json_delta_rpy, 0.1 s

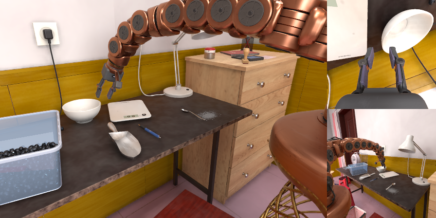R 677 537 106, 37 33 -87, -15 94 30, 36. Camera -219 633 390, 86 -35 -37, -37 -93 0

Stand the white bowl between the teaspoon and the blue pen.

{"arm": {"position": {"x": 0.7, "y": 1.0, "z": -1.9}}}
